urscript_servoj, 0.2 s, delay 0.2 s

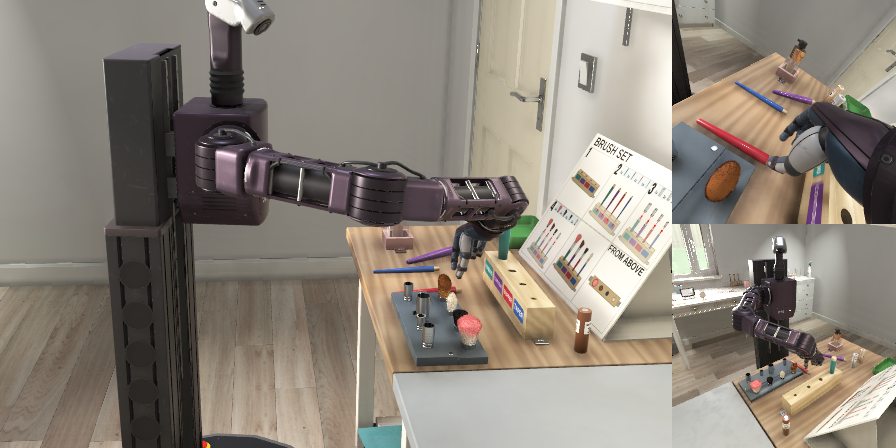R joints 89 33 -98 72 131 -75 -65, 498 -83 52, -22 -4 -97, -16 99 0, 15, tips 12 20 105, 12 59 105, 5 36 62, -8 34 55, -18 33 50. Torso joints 558. Base. Camera 351 -1564 637, -5 95 -32, 100 6 1
servoj([1.5562, 0.5786, -1.7180, 1.2526, 2.2943, -1.3169, -1.1298])
rq_move(208)
set_thumb([0.012, 0.020, 0.105])
set_index([0.012, 0.059, 0.105])
set_middle([0.005, 0.036, 0.062])
set_ring([-0.008, 0.034, 0.055])
set_little([-0.018, 0.033, 0.050])
set_torso([0.558])
set_base([0.000, 0.000, 0.0000])

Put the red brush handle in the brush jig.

servoj([1.4867, 0.5613, -1.7149, 1.2212, 2.2637, -1.2818, -1.1692])
set_middle([0.005, 0.036, 0.063])
set_ring([-0.008, 0.034, 0.054])
set_base([0.000, 0.000, -0.0002])
